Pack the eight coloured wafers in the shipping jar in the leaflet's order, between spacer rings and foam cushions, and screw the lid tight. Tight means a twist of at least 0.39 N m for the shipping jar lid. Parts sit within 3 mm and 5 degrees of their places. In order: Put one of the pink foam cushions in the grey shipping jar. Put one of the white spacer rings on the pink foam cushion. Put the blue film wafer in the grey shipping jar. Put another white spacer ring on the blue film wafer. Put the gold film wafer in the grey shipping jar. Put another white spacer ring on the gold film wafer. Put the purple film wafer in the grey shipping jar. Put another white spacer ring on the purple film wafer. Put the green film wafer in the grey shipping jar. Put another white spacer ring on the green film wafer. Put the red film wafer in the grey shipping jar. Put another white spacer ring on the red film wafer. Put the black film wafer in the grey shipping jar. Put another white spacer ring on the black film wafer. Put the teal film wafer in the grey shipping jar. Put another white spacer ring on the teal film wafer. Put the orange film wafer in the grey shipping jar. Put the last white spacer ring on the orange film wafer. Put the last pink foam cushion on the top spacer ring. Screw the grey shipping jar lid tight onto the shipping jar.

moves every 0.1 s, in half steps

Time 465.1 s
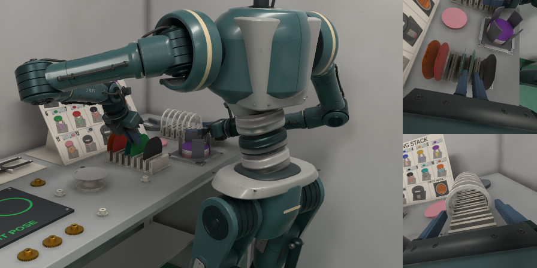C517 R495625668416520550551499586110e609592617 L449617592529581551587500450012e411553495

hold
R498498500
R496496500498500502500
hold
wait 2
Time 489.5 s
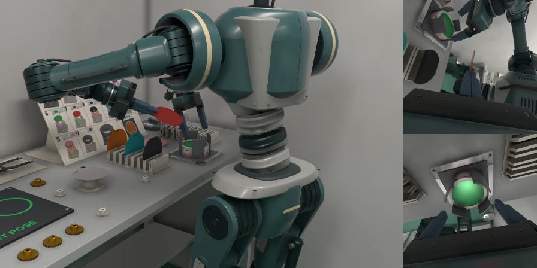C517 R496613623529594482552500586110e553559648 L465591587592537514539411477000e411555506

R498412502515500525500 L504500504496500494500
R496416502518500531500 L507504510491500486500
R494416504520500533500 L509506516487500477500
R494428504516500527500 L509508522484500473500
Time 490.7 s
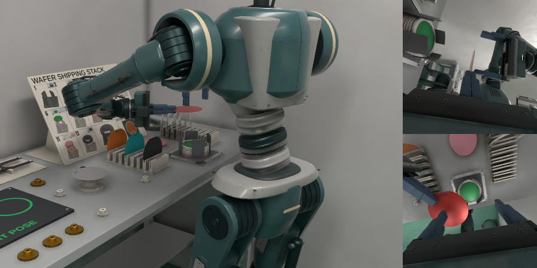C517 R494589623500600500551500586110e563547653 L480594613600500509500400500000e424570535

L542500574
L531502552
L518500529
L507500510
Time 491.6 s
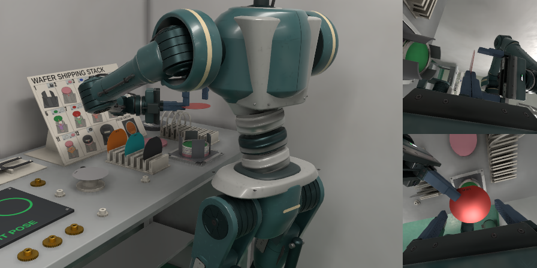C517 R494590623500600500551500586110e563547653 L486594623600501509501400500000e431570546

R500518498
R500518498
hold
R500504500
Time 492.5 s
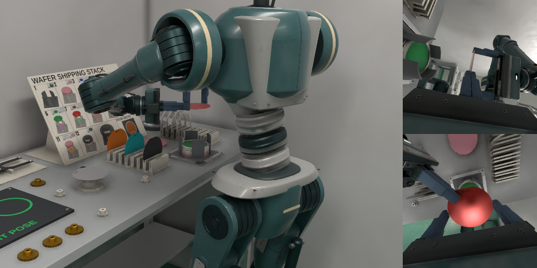C517 R495593623500600500551500586100e563549653 L486594623600500509501400500000e431570546

hold
hold
hold
R500498498500500500497
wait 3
R498500500 L500502502500500500512
hold
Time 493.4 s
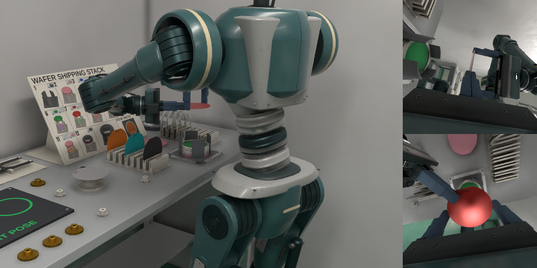C517 R495593623500600500552500586099e563548653 L486594623600500509500400499000e431570547

hold
L502500500
L496500498
L482500497
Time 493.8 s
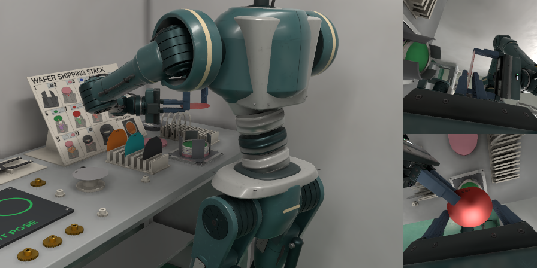C517 R494593623500600500551500586099e563548653 L486594623600500509500400499012e431570547

L460500496
L438500496
R500510500 L430500496
R500530500500500502500 L434498496
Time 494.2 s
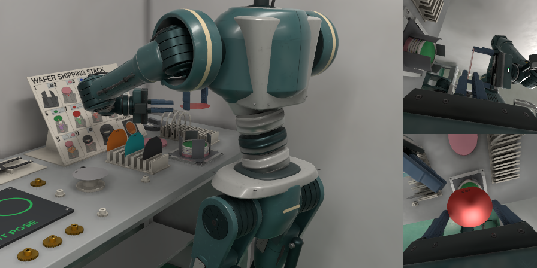C517 R494594623500600500551500586099e563549653 L474595622600500509500400500012e431569547

R502558500502500504500 L452498497
R502586500502500504500 L474500497
R502590500502500504500 L492502498
R502574500502502504500
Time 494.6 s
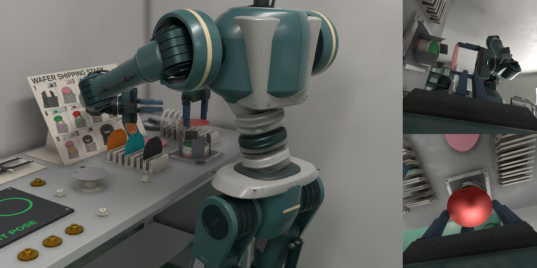C517 R495610623498600501551500586099e565556651 L467594621600500509500400500012e431568548

R500548500502502504500
R500524500
hold
hold
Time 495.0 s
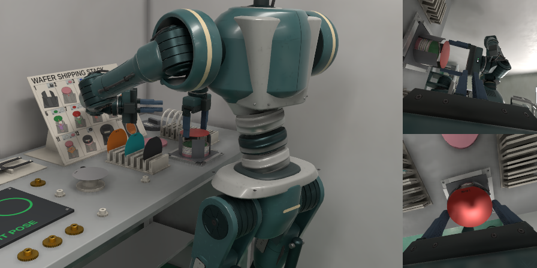C517 R495616623496600502552500585099e567559650 L467594621600500509500400500012e431568548

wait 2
R500502502502498502500
R502508502
R502514500
R500518500
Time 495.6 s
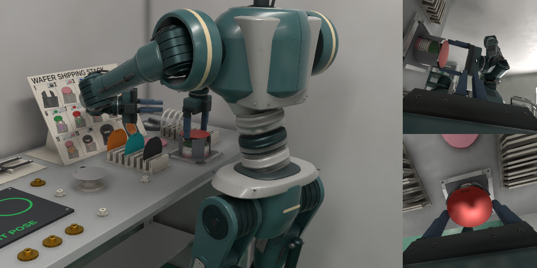C517 R495618624495600503551500586099e567560650 L467594621600500509500400500012e431568548

R500530500
R500538500
R500532500
R500522500
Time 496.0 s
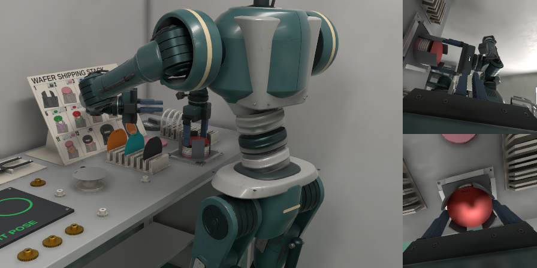C517 R495625624496600503551500586099e567563649 L467594621600500509500400500012e431568548

R500512500
hold
hold
hold
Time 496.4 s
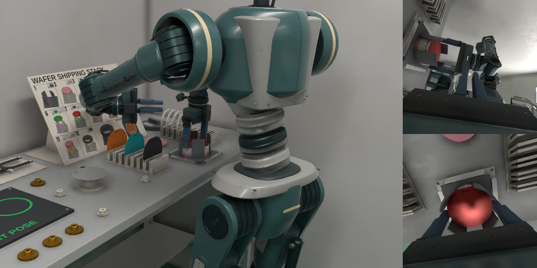C517 R495626624495600503551500586099e567563649 L467594621600500509500400500012e431568548

R500500500500500500500
hold
hold
hold
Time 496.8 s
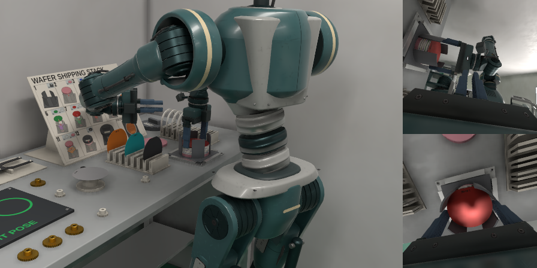C517 R495626624495600503551500586099e568563649 L467594621600500509500400500012e431568548

R500500500500500500511
hold
hold
hold
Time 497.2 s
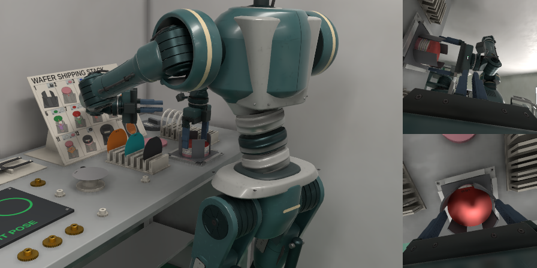C517 R495626624495600502551501586110e568563649 L467594621600500509500400500012e431568548

R500494500502500500500 L500500498
R500480500 L498500492502500506500
R500460502 L497500484507500514500
R498436508502500502500 L492502472513500521500
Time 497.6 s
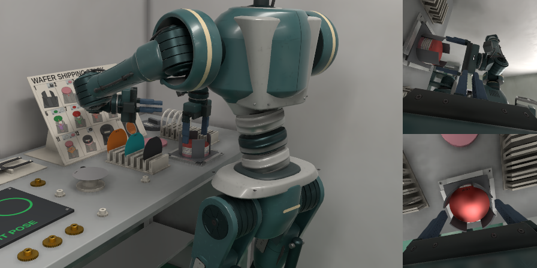C517 R495620624495600503551500586110e567561650 L467594619599506509507400496012e428567546

R495426520504500508500 L492502462518500527500
R489446549511500519500 L489502457520498531500
R484474573516500527500 L491502456520498533500
R483488585518500531500 L490504459518500533500
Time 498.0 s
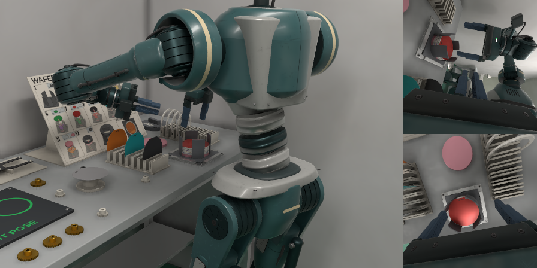C517 R492610636480597512551500586110e574556652 L465595610595528512530406482012e419562532

R481490587520498533500 L490502459518500533500
R481492585520498535500 L490502459518500531500
R481490587520500535500 L488502459520500531500
R481490585518500535500 L488504461520500531500
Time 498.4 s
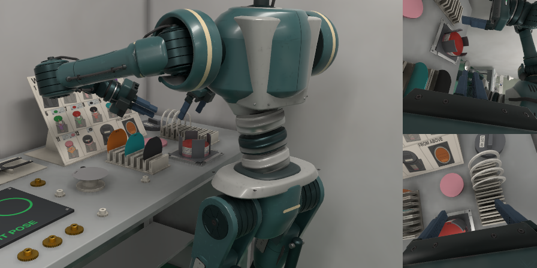C517 R488608654457586526551500586110e585555651 L462596601586547518551419470012e412555519

R481490583518500533500 L488504463518500531500
R483492581520500535500 L488504463518500533500
R484502575520500535500 L488508463518500533500e489466445
R487522559520500535500 L490510465518500531500
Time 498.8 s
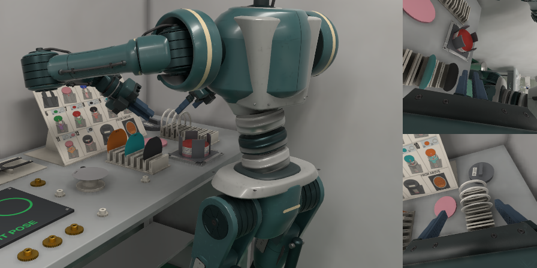C517 R485607669439571535550500586110e593557649 L460597594574562525567436462012e409549507

R490540539518500533500 L490514469518500531500
R495554518516500529500 L490518469520500533500
R498560504516500527500 L490518471520500533500
R498560498513500525500 L492520472518500531500
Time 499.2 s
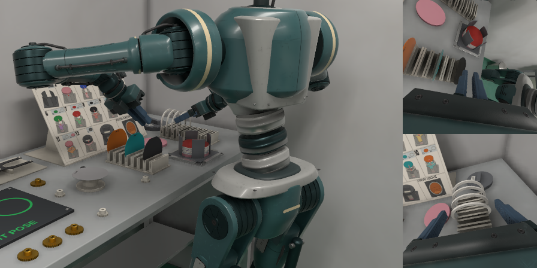C517 R484618675425550543550500587110e597568643 L458600587555575536580463454012e409545497

R500554496511500521500 L492522472518500531500
R500532498509502514500 L493522474518500531500
R502516498 L493522476518500531500
L495526480518500529500
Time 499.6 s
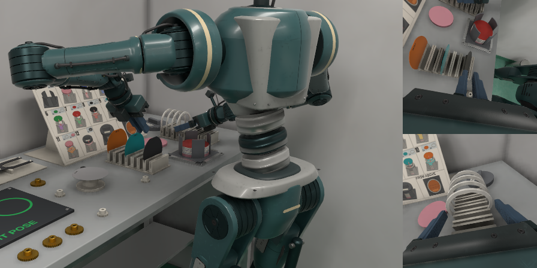C517 R485625674421541546550500586110e598579636 L456605581537581546586489450012e410544488

R500502502 L497530488515500525500
L506534504509500516500
L511538517504500506500
L513540525
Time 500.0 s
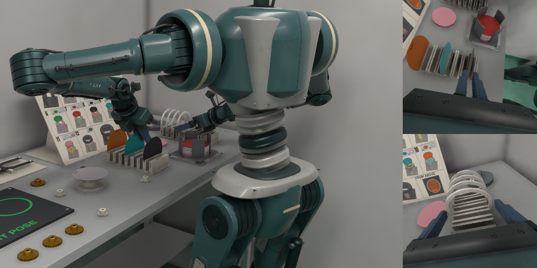C517 R484625674422541546551500586110e598579636 L457613583530581551586500450012e411547489

L513536521e496516536
L509524514
L502510508
hold
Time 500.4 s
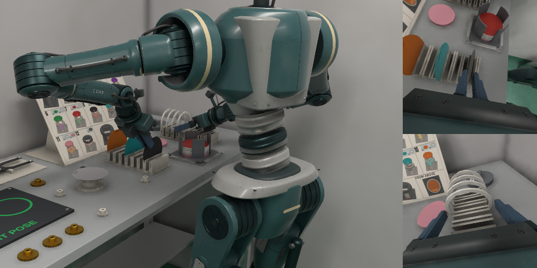C517 R484625674422541546551500586110e598579636 L459617586530581551586500450012e410549494

hold
L500500500
hold
hold
R500500500500500500485 L500500500500500500488
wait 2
